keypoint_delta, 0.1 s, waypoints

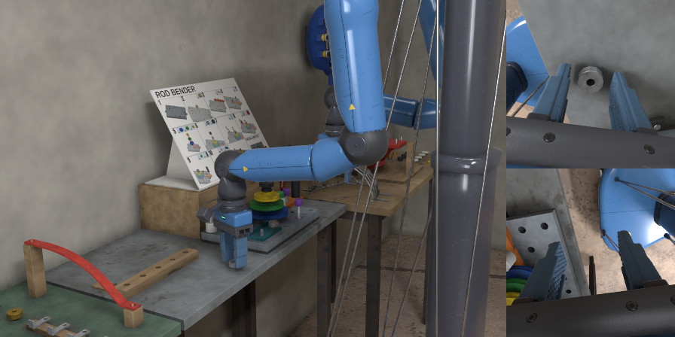R 225 408 1572, 0 100 0, 87 0 -50, 58. L -58 522 1267, 0 100 0, -59 0 81, 43. Base. Camera 546, -1 23 97, 100 2 0

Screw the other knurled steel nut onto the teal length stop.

R501500500497499500497501499 L500499500523500469477500533 B500500500
